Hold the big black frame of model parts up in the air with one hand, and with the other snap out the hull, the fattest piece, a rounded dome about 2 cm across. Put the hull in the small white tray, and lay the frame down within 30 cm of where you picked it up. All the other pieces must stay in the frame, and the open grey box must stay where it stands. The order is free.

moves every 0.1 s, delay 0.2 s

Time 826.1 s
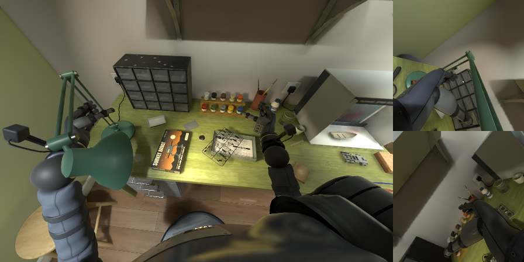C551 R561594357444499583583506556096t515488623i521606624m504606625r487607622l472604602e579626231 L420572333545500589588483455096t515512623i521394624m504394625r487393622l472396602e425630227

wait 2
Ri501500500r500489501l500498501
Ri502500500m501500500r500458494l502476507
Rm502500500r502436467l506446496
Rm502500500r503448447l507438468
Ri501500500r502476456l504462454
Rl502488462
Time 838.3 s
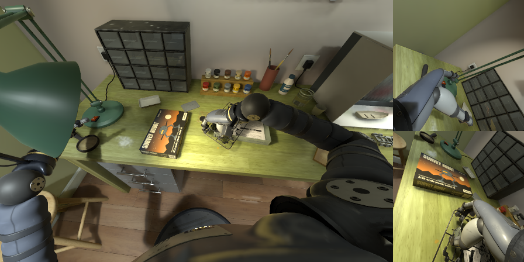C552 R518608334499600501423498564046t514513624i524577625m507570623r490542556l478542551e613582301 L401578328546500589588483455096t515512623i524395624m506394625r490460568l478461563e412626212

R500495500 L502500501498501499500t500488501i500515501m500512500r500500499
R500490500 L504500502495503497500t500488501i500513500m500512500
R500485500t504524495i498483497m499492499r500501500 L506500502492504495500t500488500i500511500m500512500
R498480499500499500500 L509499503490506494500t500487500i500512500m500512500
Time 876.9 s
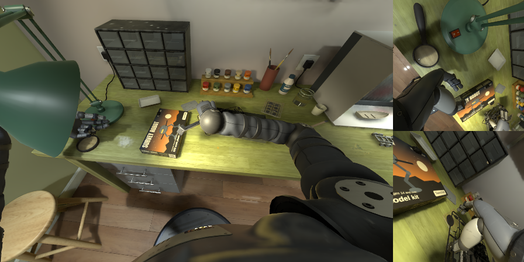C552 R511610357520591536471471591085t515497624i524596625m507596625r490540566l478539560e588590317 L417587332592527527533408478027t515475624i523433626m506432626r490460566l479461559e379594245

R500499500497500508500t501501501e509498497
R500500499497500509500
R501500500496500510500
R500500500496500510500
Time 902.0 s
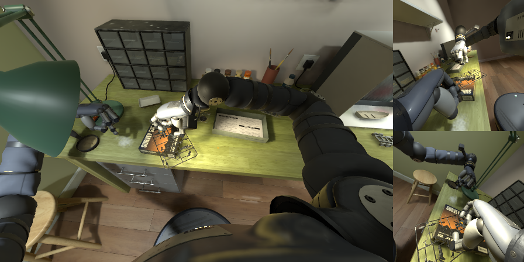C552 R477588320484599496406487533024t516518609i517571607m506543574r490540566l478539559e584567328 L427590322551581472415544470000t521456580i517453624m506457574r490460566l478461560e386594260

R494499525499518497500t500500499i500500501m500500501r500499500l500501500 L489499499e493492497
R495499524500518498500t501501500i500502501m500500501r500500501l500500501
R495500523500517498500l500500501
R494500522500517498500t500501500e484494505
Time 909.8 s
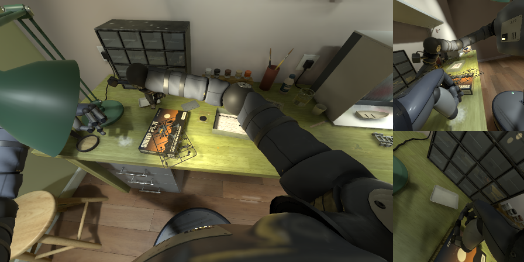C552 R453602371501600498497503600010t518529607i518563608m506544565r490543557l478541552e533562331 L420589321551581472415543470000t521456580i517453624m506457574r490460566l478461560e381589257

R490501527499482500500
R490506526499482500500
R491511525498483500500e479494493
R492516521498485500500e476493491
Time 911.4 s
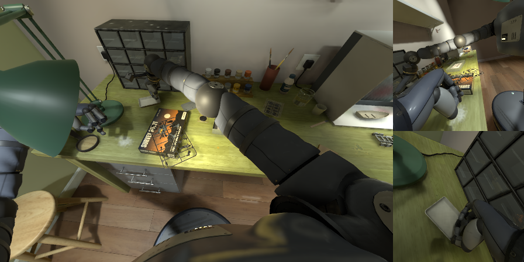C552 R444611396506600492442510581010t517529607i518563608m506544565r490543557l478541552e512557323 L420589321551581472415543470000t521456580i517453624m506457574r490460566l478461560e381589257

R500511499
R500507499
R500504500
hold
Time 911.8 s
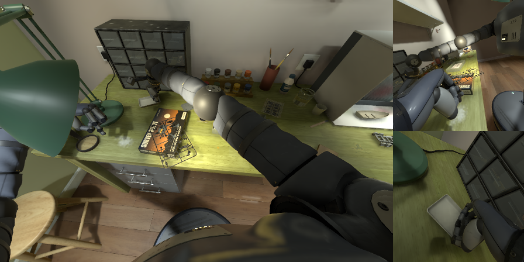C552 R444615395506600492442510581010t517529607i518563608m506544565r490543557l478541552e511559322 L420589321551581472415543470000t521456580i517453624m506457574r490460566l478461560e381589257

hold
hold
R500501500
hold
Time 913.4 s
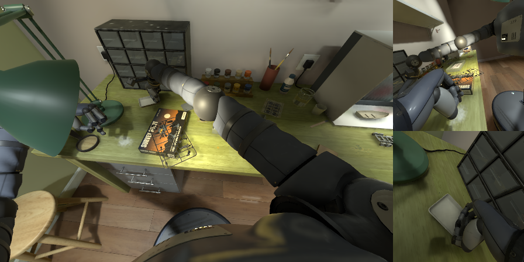C552 R444615395506600492442510581010t517529607i518563608m506544565r490543557l478541552e511559322 L420589321551581472415543470000t521456580i517453624m506457574r490460566l478461560e381589257

Rt500495500i499506500m500499505r500498503l501498503
Ri499506500m500500506r500499503l500499503
Ri499505500m500500506r501497504l501498504
Ri499505501m500500505r500499506l500499505
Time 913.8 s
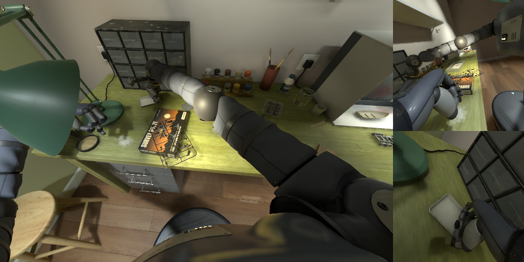C552 R444615395506600492442510581016t516524606i517567607m506544566r490542558l478541552e510559322 L420589321551581472415543470000t521456580i517453624m506457574r490460566l478461560e381589258

hold
Rt501497501m500500502
Ri499505501m500500501r500500502l501500501
R501500500t501496501r500500501
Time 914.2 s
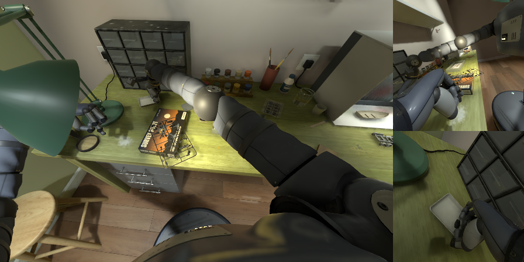C552 R444615395506600492442510581016t516525606i517569607m506543573r490540564l478539558e511559322 L420589321551581472415543470000t521456580i517453624m506457574r490460566l478461560e381589258

R501497500t500491501i498510501
R501490500t500491501i499509501 L500500500
R501481499501500501500t499493500i499507500
R504473496502500502500t499496501i500503501
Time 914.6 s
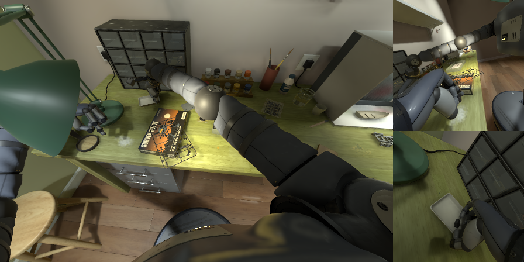C552 R444614395506600492442510581023t517521607i516574608m506543574r490540566l479539559e511559323 L420589321551581472415543470000t521456580i517453624m506457574r490460566l478461560e381589258

R507470492503500503500t499499501i500500501
R510472489506500505500
R511475486509500506500
R512479483511500507500e548496512
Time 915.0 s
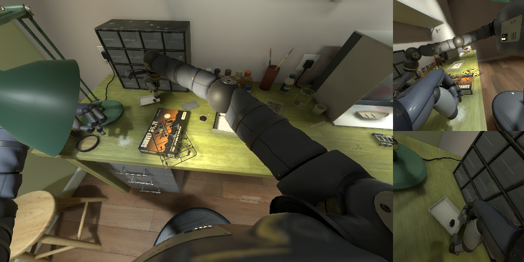C552 R445604394503600495442506581033t516514608i516580609m506543574r490540566l479539559e523556328 L420589321551581472415543470000t521456580i517453624m506457574r490460566l478461560e381589257

R511482483511500508500e543495508
R508487486508499507500
R505491491505499505500
R502496495503500502500
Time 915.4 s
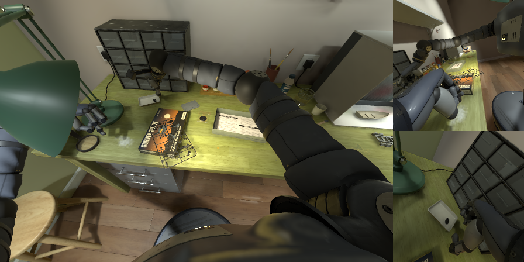C552 R450595388493599511443487581032t516514608i516579609m506543574r490540566l479539559e543555334 L420589321551581472415543470000t521456580i517453624m506457574r490460566l478461560e381589257

R500499498
hold
hold
hold
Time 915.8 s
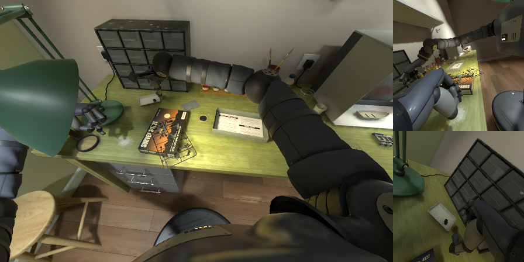C552 R451592386489598517443480580032t516515608i516579609m506543574r490540566l479539559e548554335 L420589321551581472415543470000t521456580i517453624m506457574r490460566l478461560e381589257

hold
hold
hold
hold
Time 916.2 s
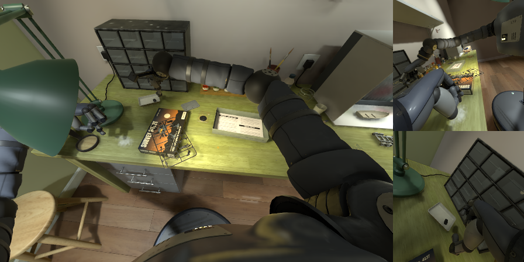C552 R451592386489598517443480580032t516515608i516579609m506543574r490540566l479539559e548554335 L420589321551581472415543470000t521456580i517453624m506457574r490460566l478461560e381589257

hold
hold
hold
hold
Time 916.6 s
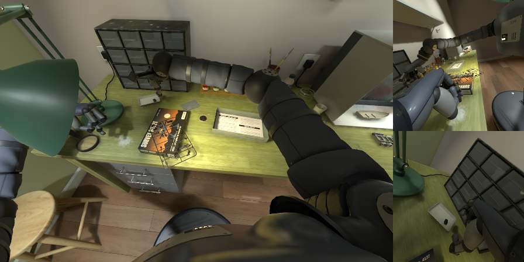C552 R451592386489598517443480580032t516515608i516579609m506543574r490540566l479539559e548554335 L420589321551581472415543470000t521456580i517453624m506457574r490460566l478461560e381589257

done
